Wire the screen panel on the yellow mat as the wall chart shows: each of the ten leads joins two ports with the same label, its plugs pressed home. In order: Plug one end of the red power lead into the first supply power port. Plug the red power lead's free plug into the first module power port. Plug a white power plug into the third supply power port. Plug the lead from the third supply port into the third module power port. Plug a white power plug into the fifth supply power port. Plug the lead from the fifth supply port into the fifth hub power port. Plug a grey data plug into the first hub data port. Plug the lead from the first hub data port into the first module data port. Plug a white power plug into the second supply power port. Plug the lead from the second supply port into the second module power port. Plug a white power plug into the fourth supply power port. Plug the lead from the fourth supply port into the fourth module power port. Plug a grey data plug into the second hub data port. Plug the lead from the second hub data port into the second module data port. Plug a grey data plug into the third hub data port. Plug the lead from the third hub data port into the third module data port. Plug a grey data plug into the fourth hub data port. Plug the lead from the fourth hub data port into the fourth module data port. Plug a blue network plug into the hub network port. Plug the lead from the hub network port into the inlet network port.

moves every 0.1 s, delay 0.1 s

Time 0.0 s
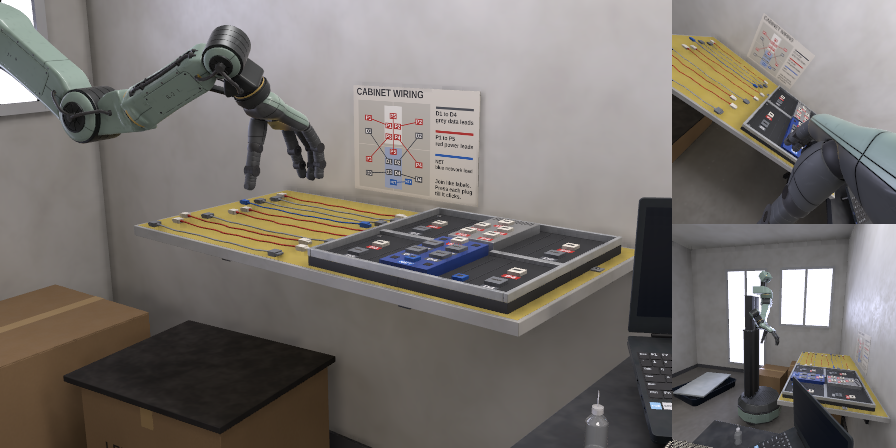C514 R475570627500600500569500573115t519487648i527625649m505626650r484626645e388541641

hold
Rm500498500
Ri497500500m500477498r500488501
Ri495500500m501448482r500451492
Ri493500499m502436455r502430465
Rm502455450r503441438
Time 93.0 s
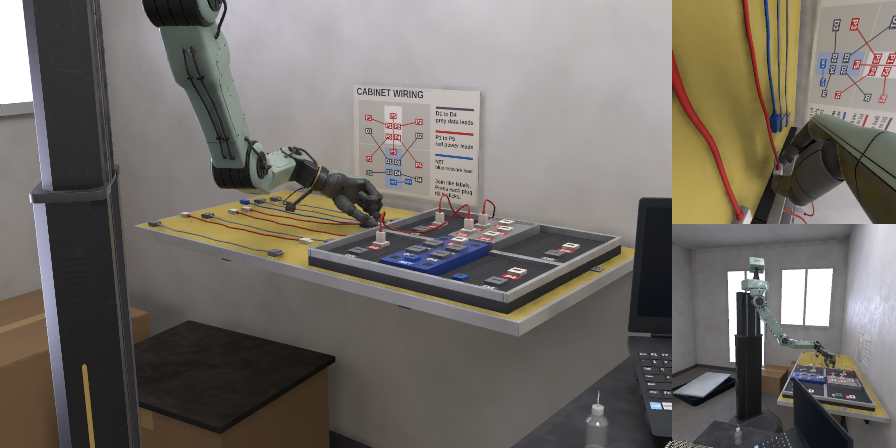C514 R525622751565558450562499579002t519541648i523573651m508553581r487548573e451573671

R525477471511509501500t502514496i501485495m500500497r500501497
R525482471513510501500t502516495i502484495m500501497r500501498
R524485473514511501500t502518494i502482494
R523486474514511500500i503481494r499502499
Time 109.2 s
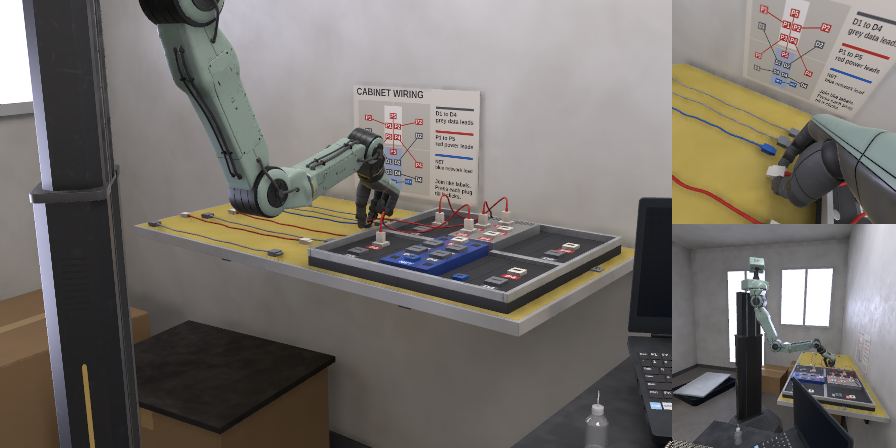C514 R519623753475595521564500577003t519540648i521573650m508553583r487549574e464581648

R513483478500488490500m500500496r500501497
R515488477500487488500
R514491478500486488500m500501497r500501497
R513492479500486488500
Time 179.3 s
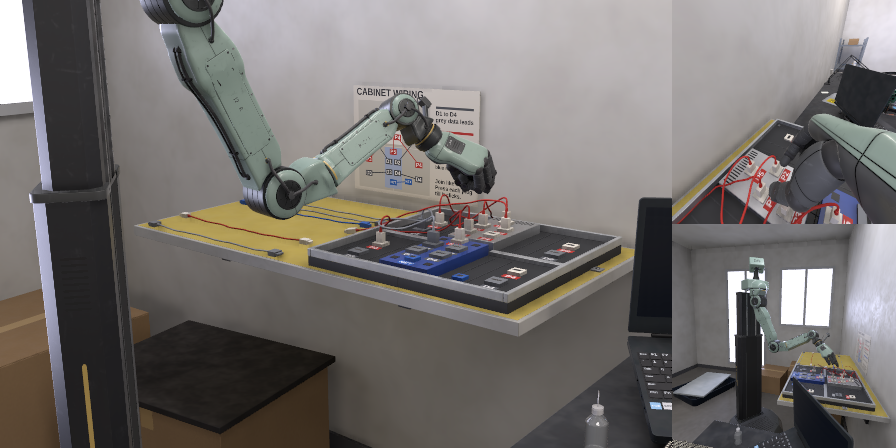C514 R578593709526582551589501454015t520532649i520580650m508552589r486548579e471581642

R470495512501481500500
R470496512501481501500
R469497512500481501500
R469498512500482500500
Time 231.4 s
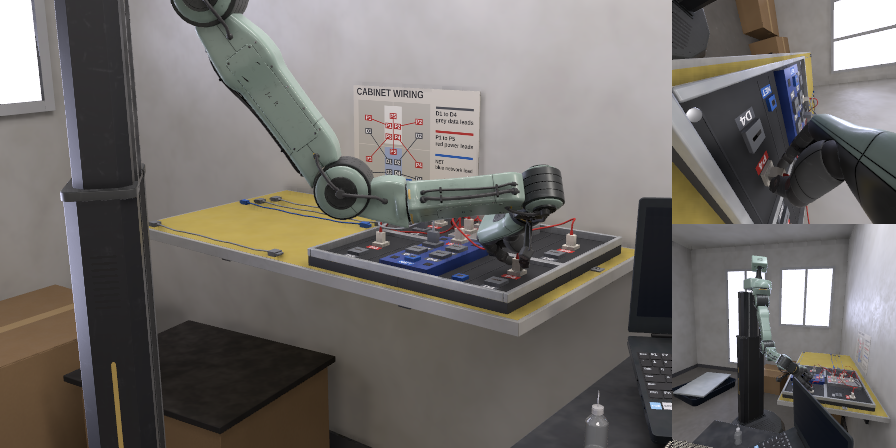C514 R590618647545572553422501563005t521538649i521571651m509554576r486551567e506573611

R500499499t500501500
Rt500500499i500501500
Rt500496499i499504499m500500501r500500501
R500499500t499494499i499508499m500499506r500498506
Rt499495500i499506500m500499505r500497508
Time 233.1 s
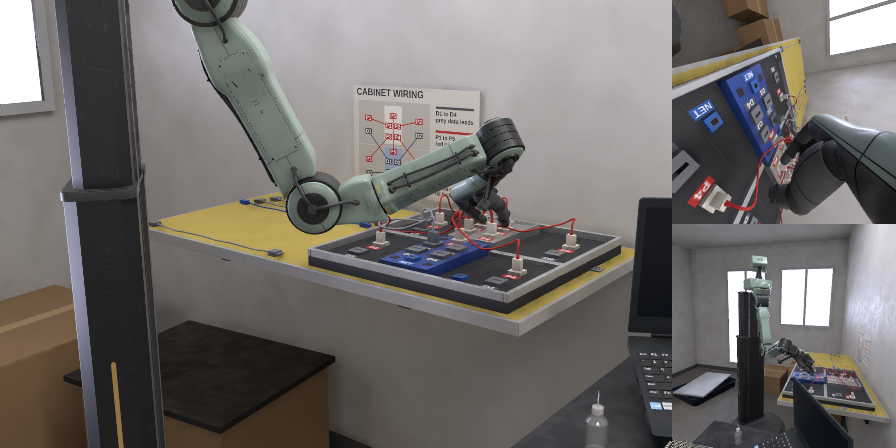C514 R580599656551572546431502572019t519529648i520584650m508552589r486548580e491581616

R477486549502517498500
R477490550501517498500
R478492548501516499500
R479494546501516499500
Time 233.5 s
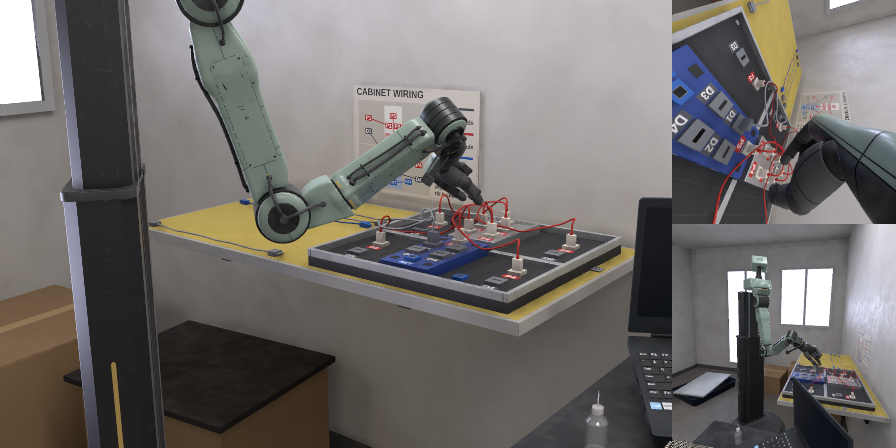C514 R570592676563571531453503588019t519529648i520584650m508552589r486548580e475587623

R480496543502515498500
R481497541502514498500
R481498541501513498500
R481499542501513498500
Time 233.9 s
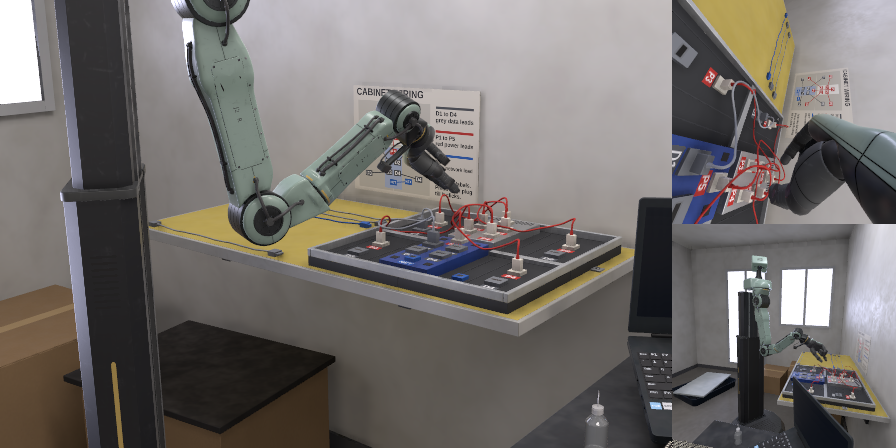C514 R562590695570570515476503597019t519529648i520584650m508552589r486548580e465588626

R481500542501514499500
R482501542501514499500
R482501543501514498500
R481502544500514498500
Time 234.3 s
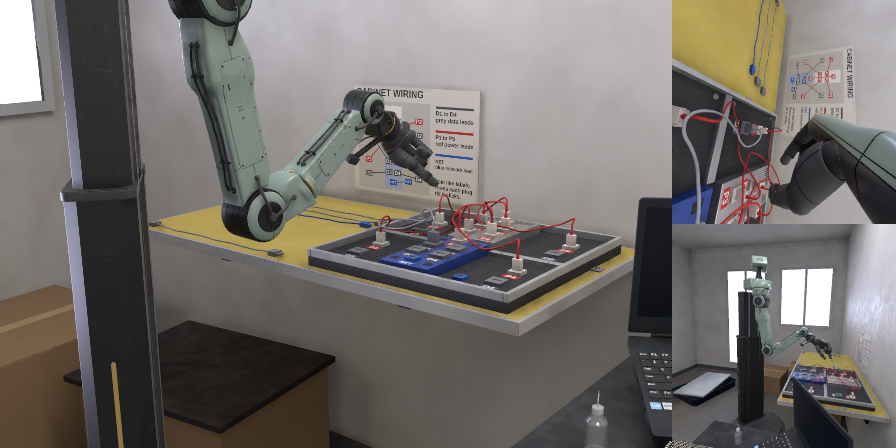C514 R553589715573569498500503600019t519529648i520584650m508552589r486548580e463588632

R479503548500515499500
R478504550501517499500
R478506551501517499500
R478507549501516499500
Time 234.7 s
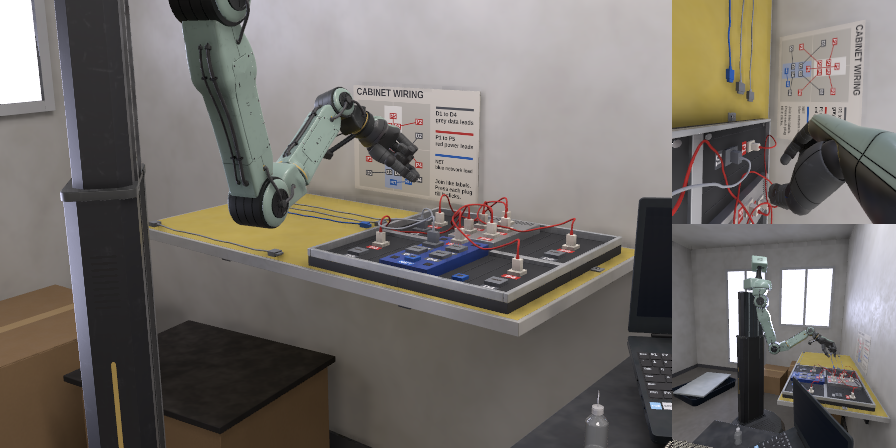C514 R545590731572568483521503598019t519529648i520584650m508552589r486548580e464585646

R480508545500515499500
R483509541500514499500
R485509536501512499500
R486510531501510499500
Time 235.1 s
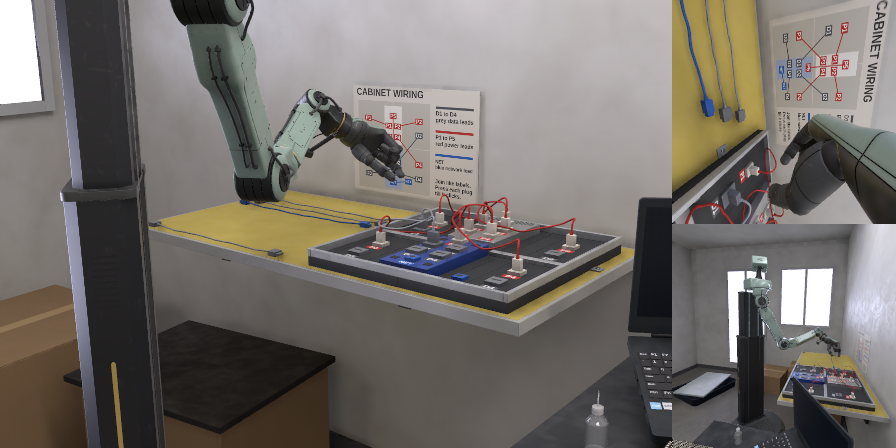C514 R535594754565566463548502588019t519529648i520584650m508552589r486548580e464576667

R488511528501509499500
R489510527501508500500
R489510526501506500500
R489511525500505500500
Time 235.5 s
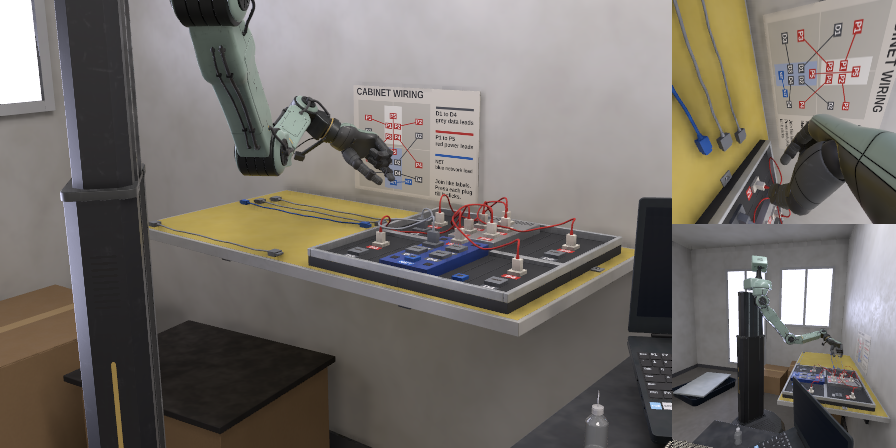C514 R529599766560565454561500579019t519529648i520584650m508552589r486548580e462566683

R491512521500503500500
R495511514501501500500
R497511507501500501500
R499506502
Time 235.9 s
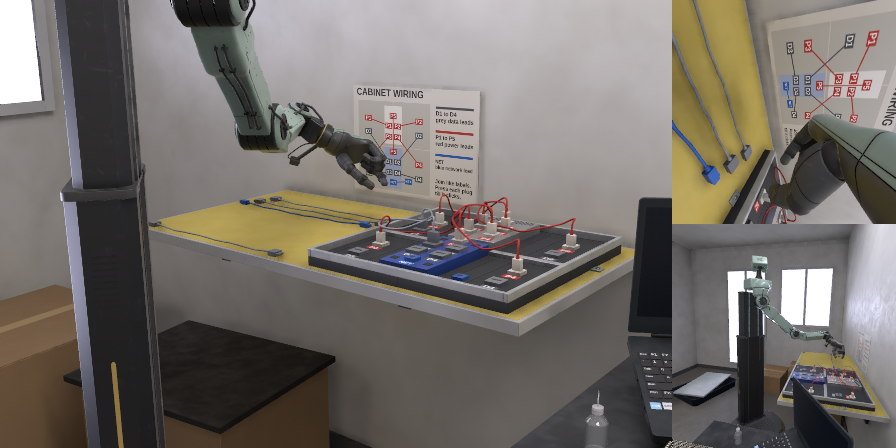C514 R526603775558565450565500576019t519529648i520584650m508552589r486548580e462555694

R500502500
hold
hold
R500501500
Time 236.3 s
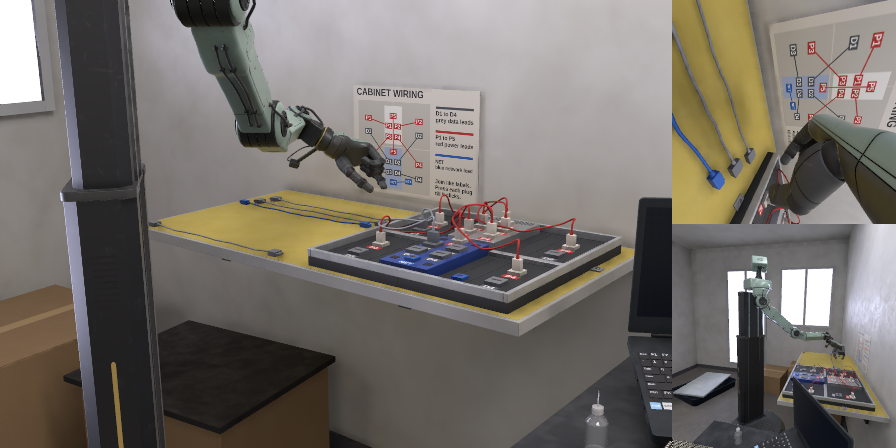C514 R525605776557565451565500576019t519529648i520584650m508552589r486548580e462554695

R501505500e500504501
R501512500e500513500
R500520500e500519500
R500524500e500520501
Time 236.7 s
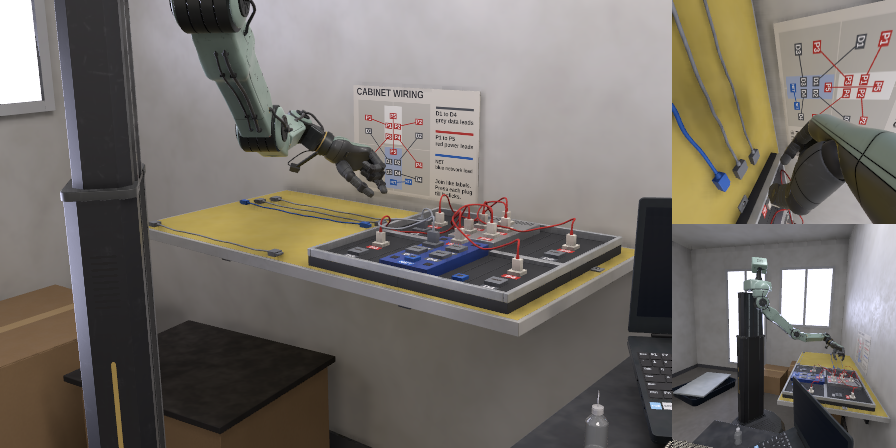C514 R525608776557566451565500576019t519529648i520584650m508552589r486548580e462557695

R500524500e500519501
R500520500e500519500
R500515500e500520499
R500508499e500516499
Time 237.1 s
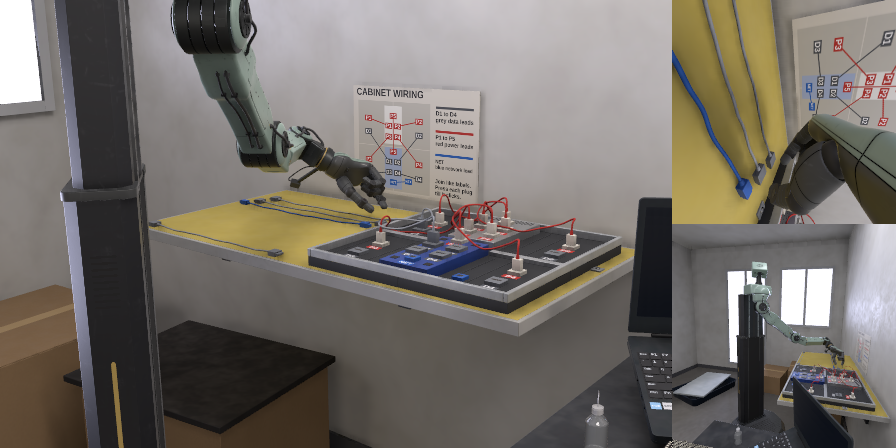C514 R525620776557566451565500576019t519529648i520584650m508552589r486548580e462565695

R500502499e500507499
Re500500501
hold
hold
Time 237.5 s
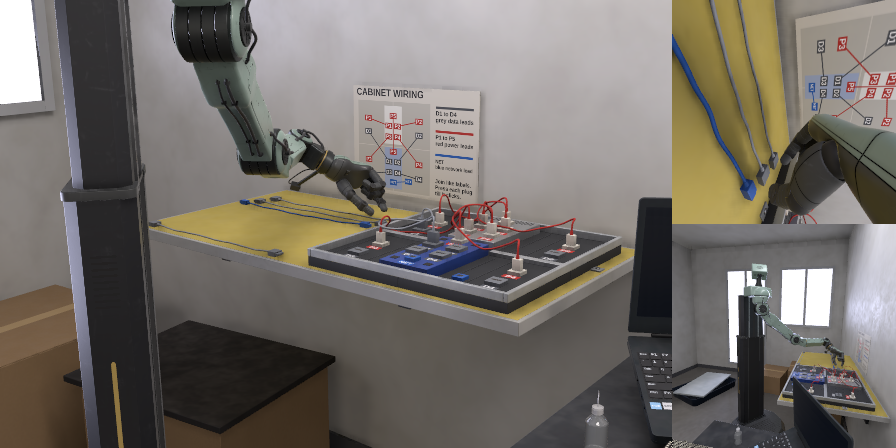C514 R525621776557566451565500576019t519529648i520584650m508552589r486548580e462569695

R503502497i500498500
R505505495t500502500i500497499
R505511495t501510498i501488497m500501498r500500498
R504515496t500502500i500499500m500501500r501500500
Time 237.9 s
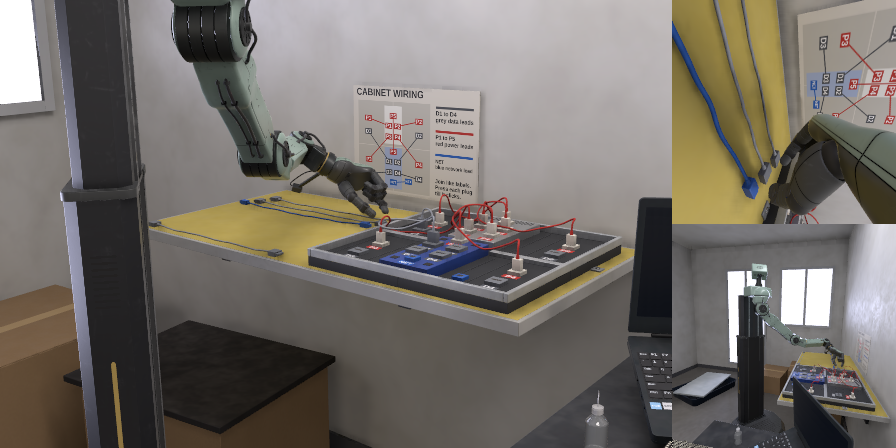C514 R526622775557566451565500576018t519530648i520582650m508552589r486548580e462570694

R502515498t501506499i501494499m500500499r500500499
R501511499t499496501i499505501m500500501r500500501
R500507500i499503501
R500505499i499504501
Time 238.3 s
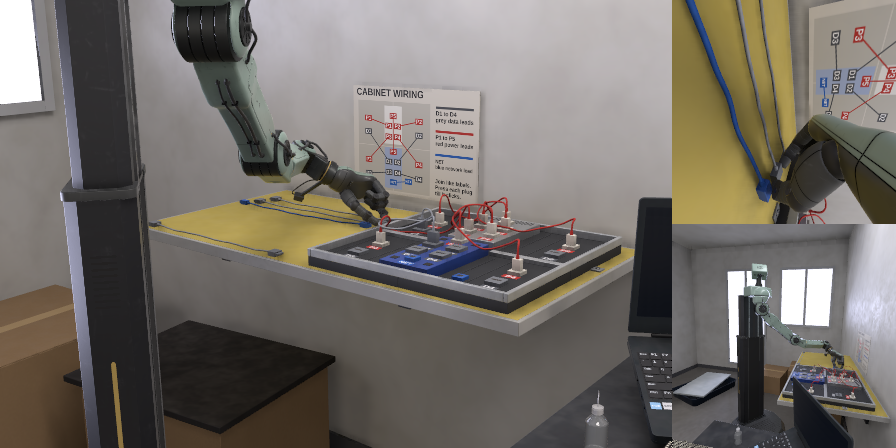C514 R527628774557565451565500576011t518535648i521578649m508552589r487548579e463570694

R500504499t503495501
hold
Rt504495502
hold
Rt504498501i500499500
Rt503504500i500496500
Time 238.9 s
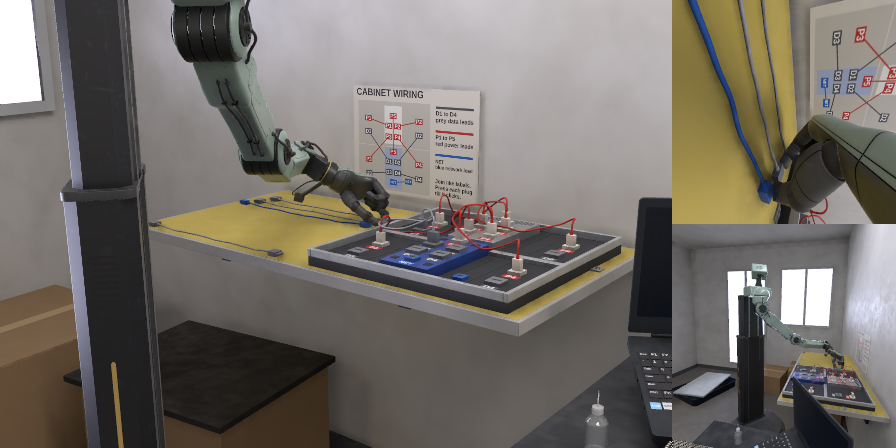C514 R528628774557566451565500576014t517533649i520580650m508553589r487548580e463569694

Rt503505500
Rt503505500i501495500
Rt502504500i501494500
Rt502502500i501495499
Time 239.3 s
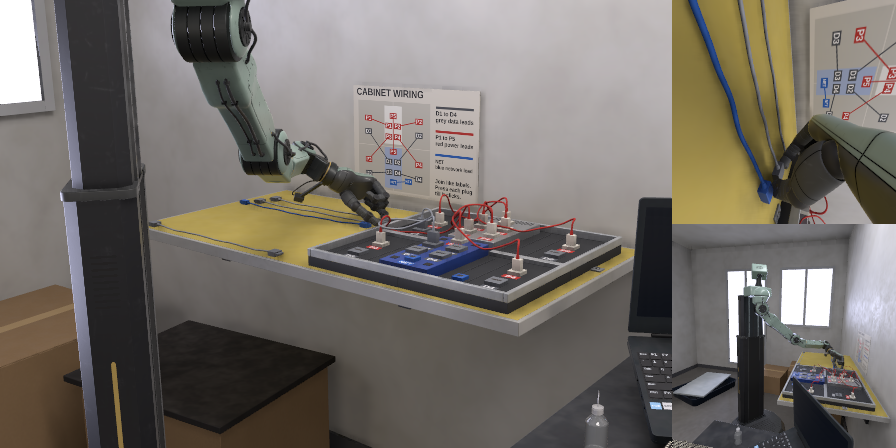C514 R528628774558566451565500576010t518537649i520579651m508553589r487548580e463570694

Rt502509498i502489497m500500498r500500497
Rt503515495i503482494m500500496r500500496
R499502498t502517495i503481494
R499498498t502517495i503480494m500500496r500500497
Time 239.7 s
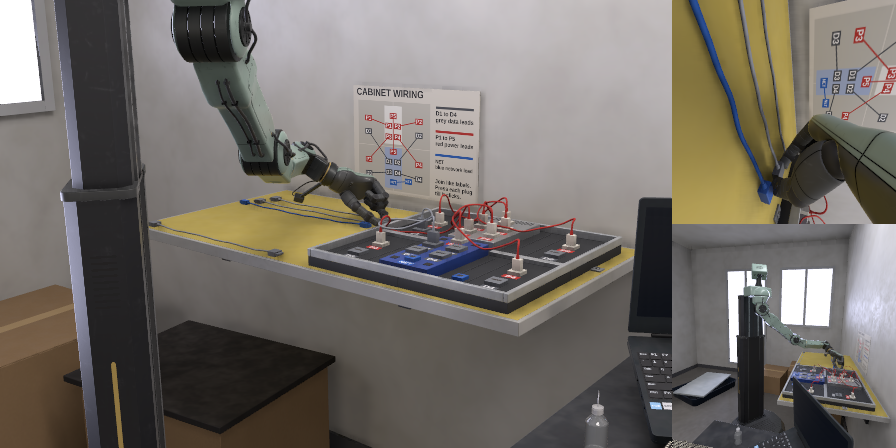C514 R528628774558565451565499576007t519539648i520578650m508553587r487548577e463570694

R500491498m500500496r500500497
R504480496t502514496i503484496m500500496r500500497
R508474491501501501500t501509497i501490497m500500496r500501497
R516474481503504503500t501508498i501490498m500500496r500501497
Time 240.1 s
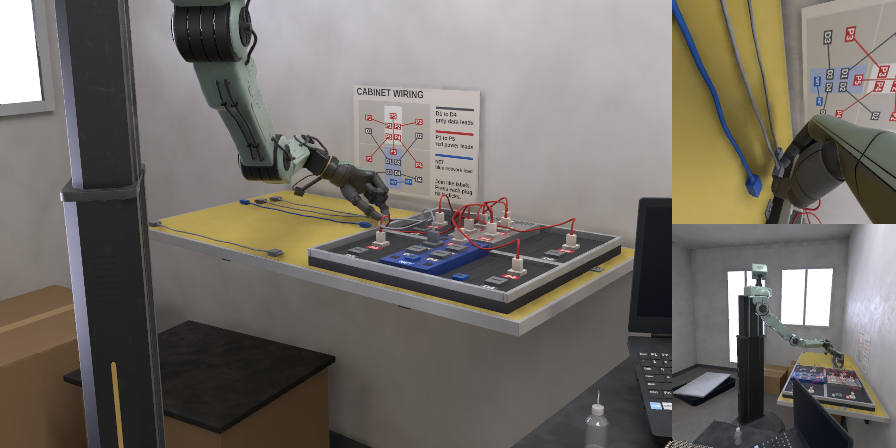C514 R528624773557566451565500576007t519539648i521577650m508553582r487548573e463572692

R524476472505507504500t501511497i501488497r500501497
R528478468508511505500t502514496i502486496m500500497r500501497
R529481467509513505500t502516495i503484495m500501497
R529482467510514505500t502518495i503483495r500501498
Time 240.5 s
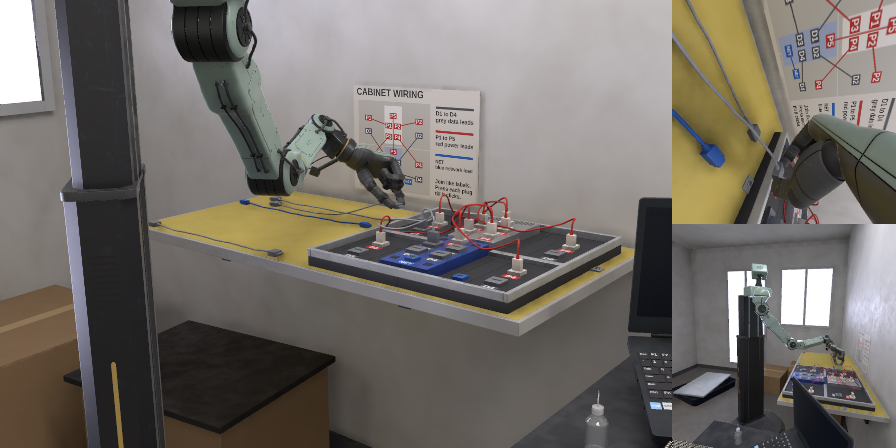C514 R538612761546575452574497567008t518538648i521576650m509553577r487550569e467579684

R529484467510515504500i503482494r500502499
R528484468510515503500
R528486468511514503500
R528486467511514502500
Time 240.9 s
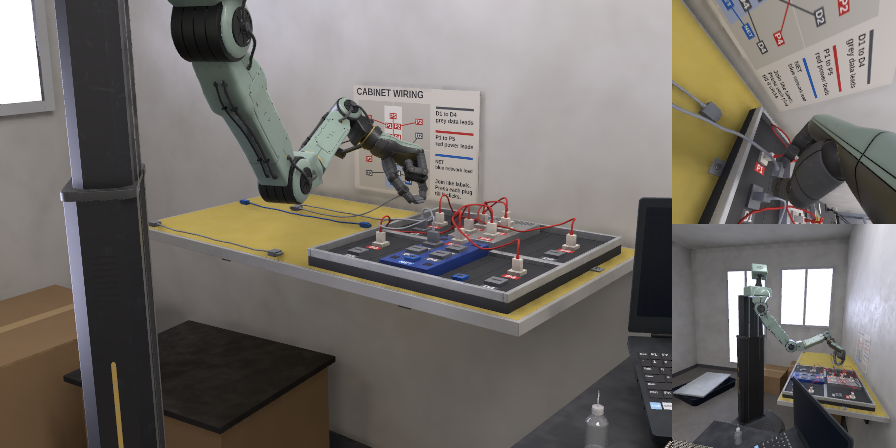C514 R550606747531585457587493549008t518538649i521576650m509554576r487552568e474582678

R527486467511514501500
R526487468511514500500
R525488469511514500500t503517495i502485495
R524488469512514500500t502512497i501490497r500500499
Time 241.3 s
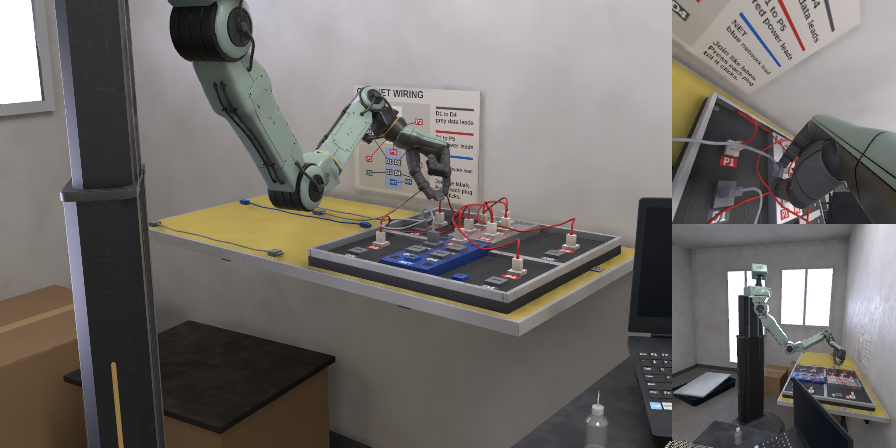C514 R562600733522592468595487528008t518538649i521576650m509554576r487552568e481584672

R523489468512513499500t502509498i501493498
R522490467512513498500
R520490467513513498500
R518490468513513498500
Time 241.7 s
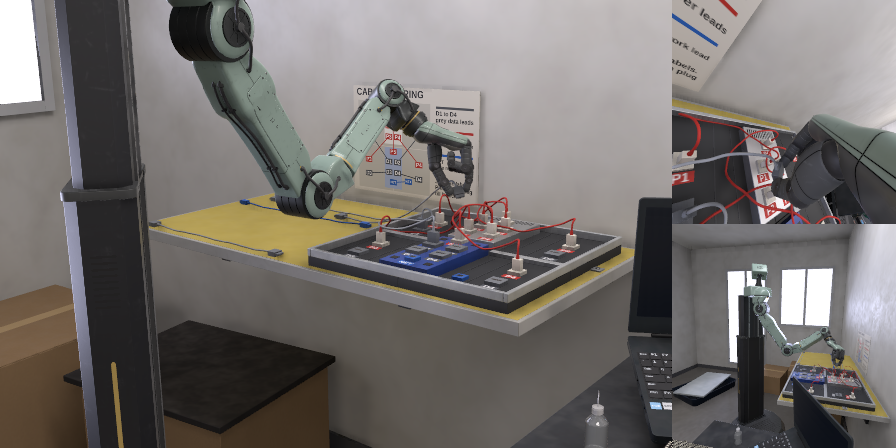C514 R572596719518597483598483505008t518538649i521577650m509554576r487552567e485586665

R517492467513512498500
R515493466513512498500
R513493466513512497500
R509495466513512497500
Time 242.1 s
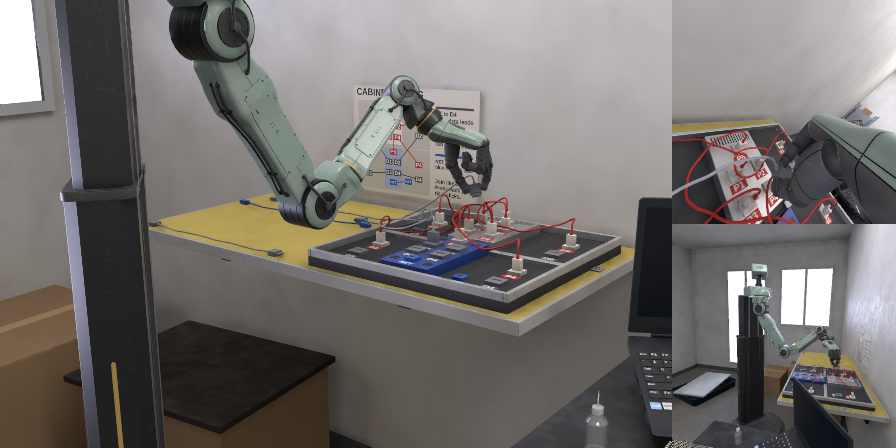C514 R578592707518598498597482485008t518538649i521577650m509554576r487552567e487589657

R505497465514511497500
R500500465514511497500
R495502467514511497500
R489505470514510497500
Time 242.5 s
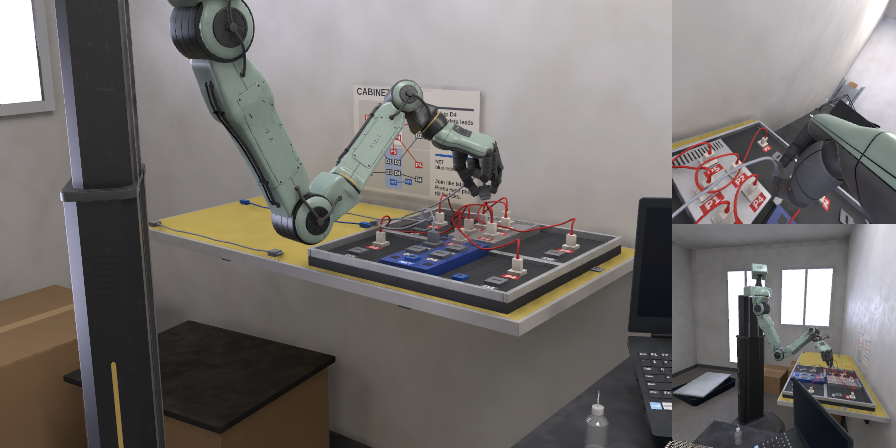C514 R581591691525595518591483462008t518538649i521577650m509554576r487552567e485594647

R483508473515510497500i501491498r500500501
R479510476515510497500
R478512478515509497500t502510497i501490497
R477514478515509496500
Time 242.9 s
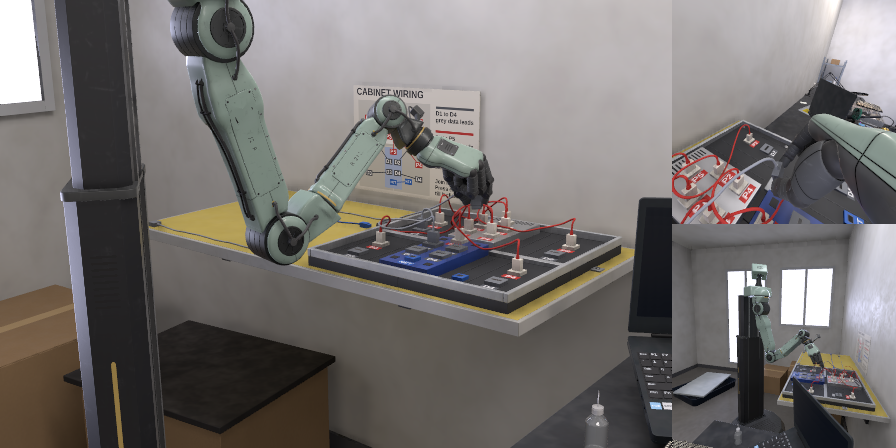C514 R573594680533588535584490446008t518538649i521577650m509554576r487552568e473601635

R475516477515509497500t501508498i501491498
R477521480512507498500i501492498
R482527484509505498500
R491526492
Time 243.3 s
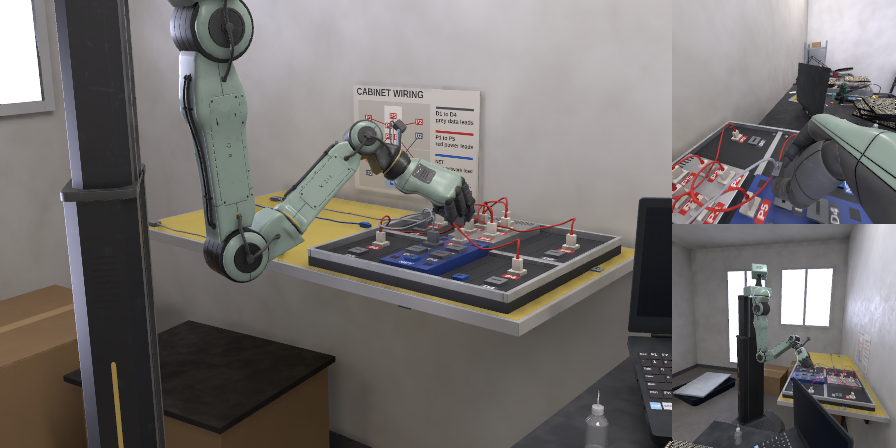C514 R564600672541578547577498436009t518538648i521577650m509554576r487552568e455605622

R498521499501501500500
R502512502
R501506501500500500500
R500502500
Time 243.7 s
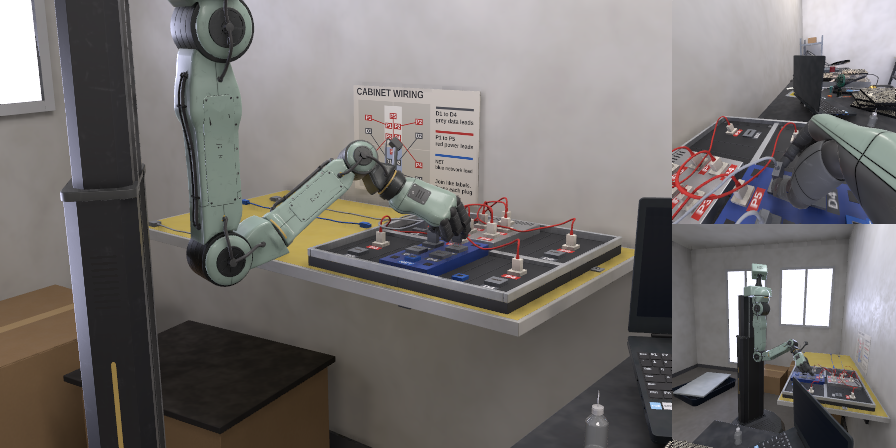C514 R562609670543576549575500434009t518538649i521577650m509554576r487552568e448605617

hold
hold
hold
hold
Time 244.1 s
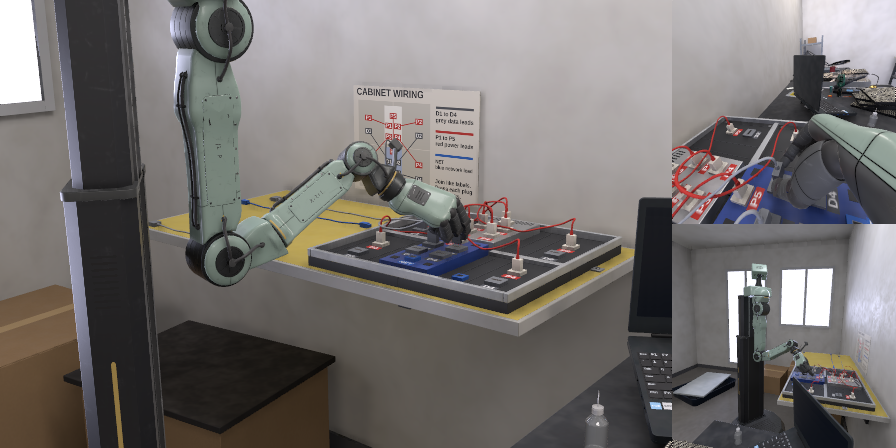C514 R562610670543576549575500434009t518538649i521577650m509554576r487552568e447605617

R499502501502502500500
R499505502503504499500
R499505501502503499500
R500503500501501500500
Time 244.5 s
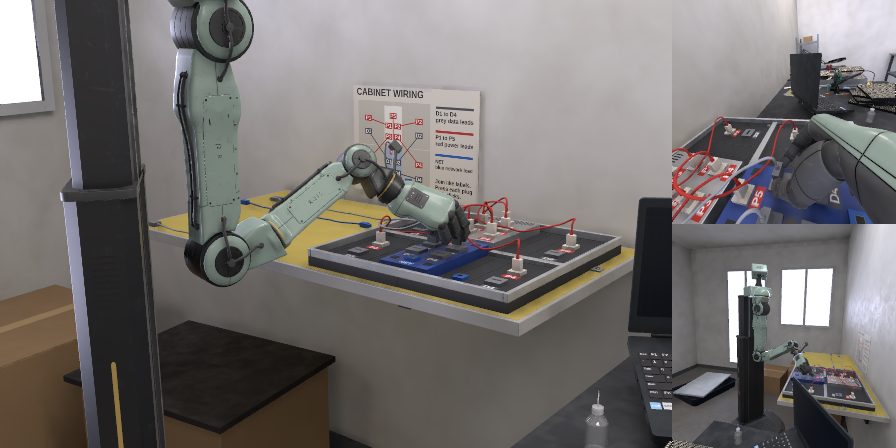C514 R562611671545574550573501431009t518538649i521577650m509554576r487552568e447605616

R500502500
R500503500
R500503501
R500503501
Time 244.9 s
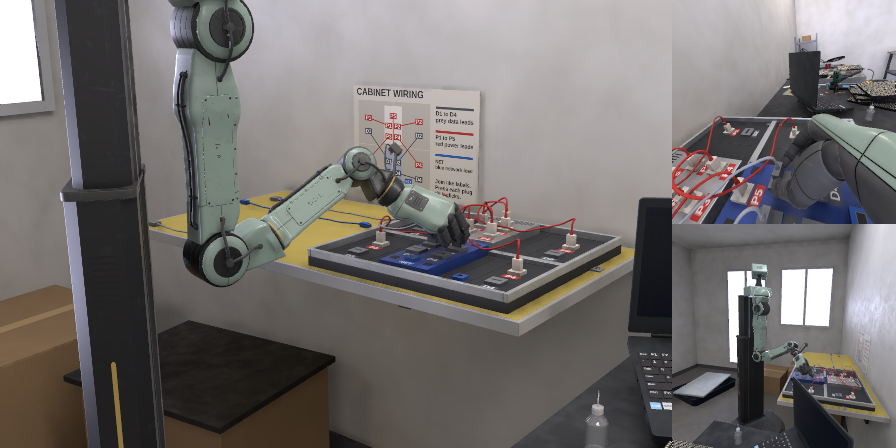C514 R562612671545574550573502431009t518538649i521577650m509554576r487552568e446605616

Rt501510497i501491498
R501502500t502512497i502489498
Rt502513496i502487497
Rt501515496i502485496
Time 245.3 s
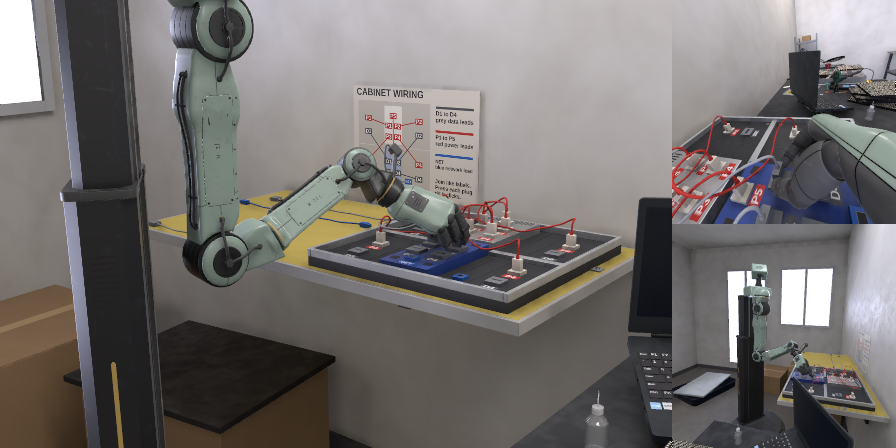C514 R562613671546574550573502431008t519538648i521577650m509554576r487552568e446605616

Rt501516495i502484495
Rt502518494i503482494
hold
hold
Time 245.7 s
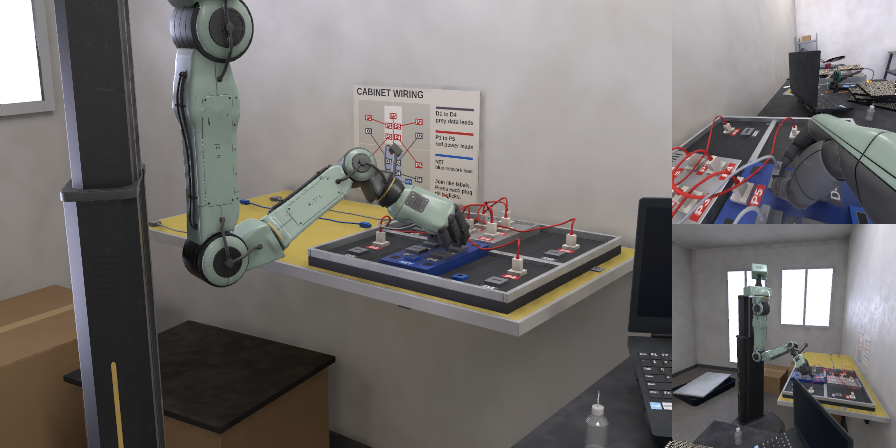C514 R562613671545574550573502431007t519539648i521577650m509554576r487552568e446605616

Rt503528490i505473490m500500501
Rt505539483i507462483
R500502501500500499500i506461482
R500503501499501498500t506539482
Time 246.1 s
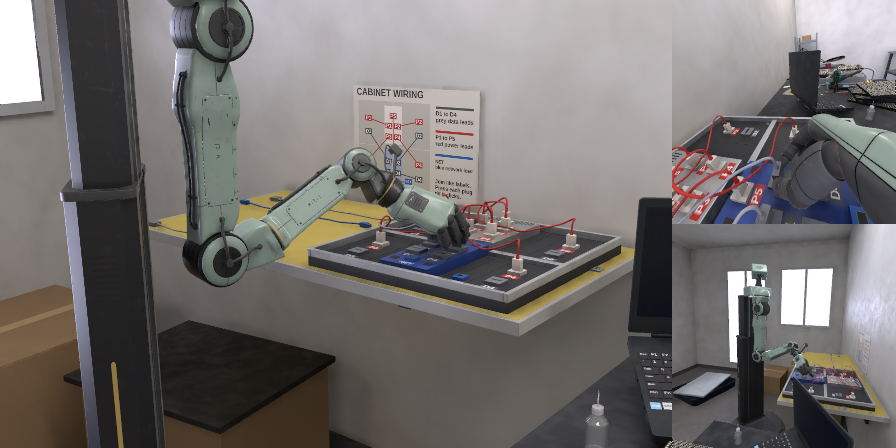C514 R562613671546574550573502431006t517539648i522576650m509554576r487552568e446605616

R500505501m500500499
R501508501
R501510501
R501511501
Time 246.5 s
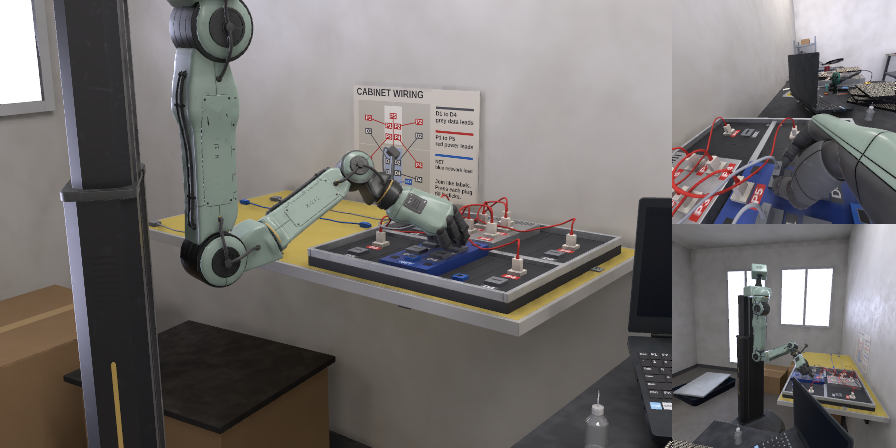C514 R562613671548573549572500431006t518540648i521576650m509554576r487552568e445605615

R501510501
R501508501
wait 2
R501506501
R501504501
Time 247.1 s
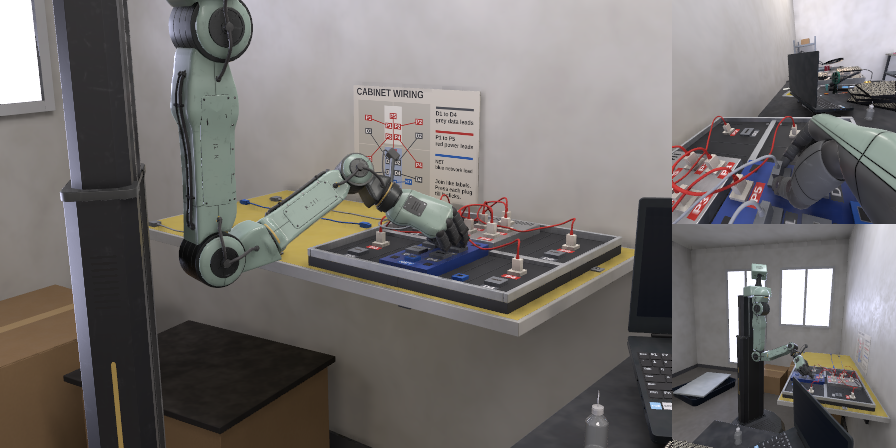C514 R562614671548573549572500431006t518540648i521577650m509554575r487552568e445605615

R501503500
R500502500
R500502500
hold
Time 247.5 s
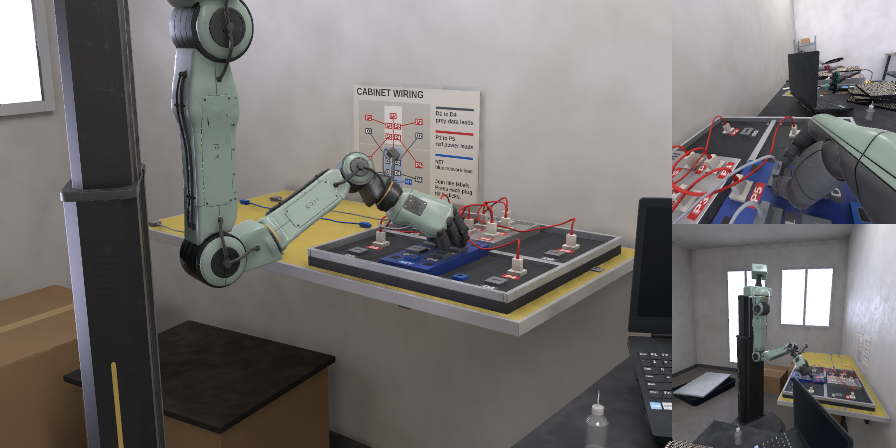C514 R562614671547573549572500431006t518540648i521577650m509554575r487552568e445605615

hold
R500501500t503520493i503479493
Rt500499500i500499500
R500500500i500501500
hold
R499500500t500500499
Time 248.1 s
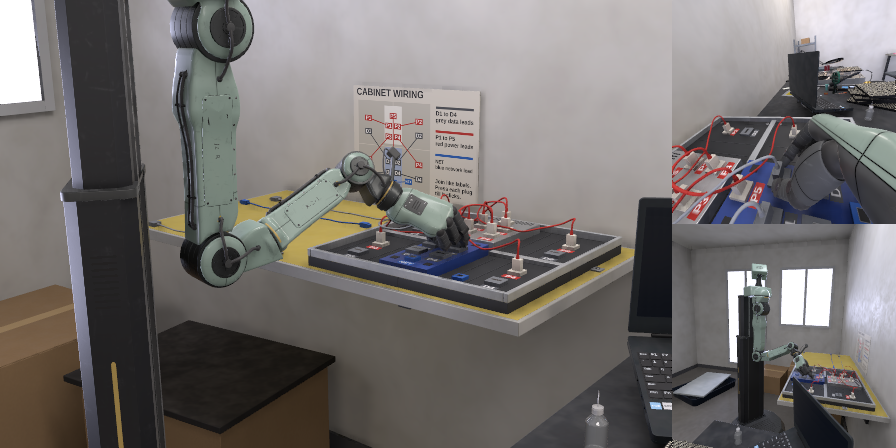C514 R562614671547573549572500431009t518538648i521579651m509554575r487552568e445605615

R499499499t500499500i500500499
Rt500495500i499504499m500500501r500500501
Rt501491501i499505500m500499506r500498505
Rt501493501i499505500m500498509r500499506
Rt501497500i500501500m500498509r500499506
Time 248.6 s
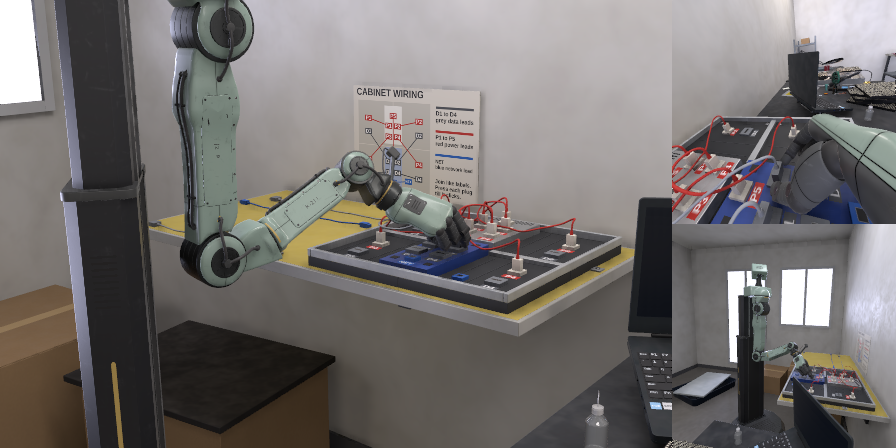C514 R562614671547573549572500431018t518531648i520584650m509553579r487551571e445605615

R500499500t501499500i500499500m499500507r500499506
R497495497m499501504r500498505
R494489494m500500503r500498504
R491482491m500500502r500499502
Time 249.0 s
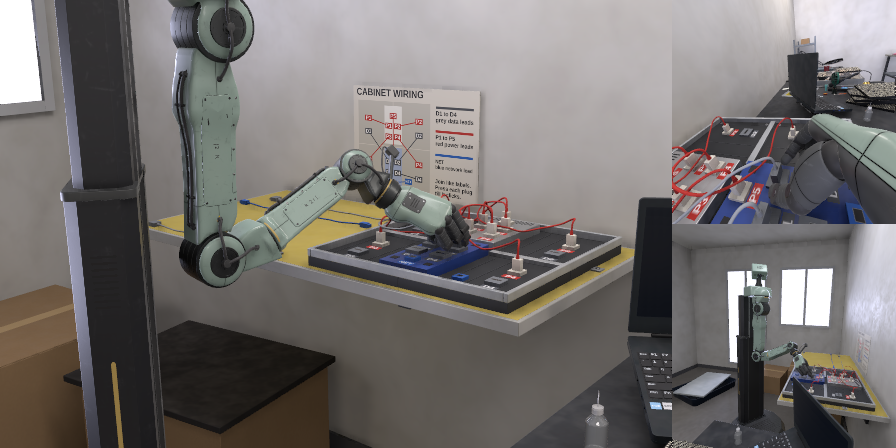C514 R561612670547574549572500431019t519530648i520584650m508552588r487549578e445605615

R490476493500499500500
R492472508497495500500
R494471525494491500500m500501501
R495477532493487501500
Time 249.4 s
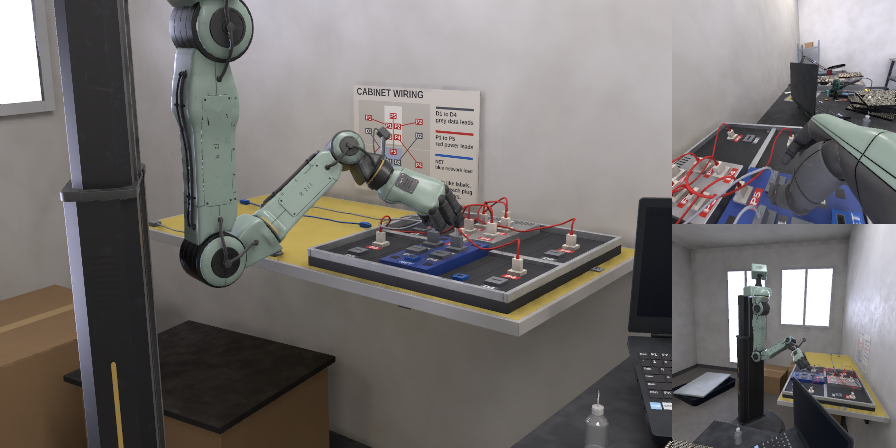C514 R557601671545575549575498434019t519529648i520584650m508552589r487548579e445605615

R496484533492485501500
R496487533491484501500
R495489533491484501500
R496492533492484501500
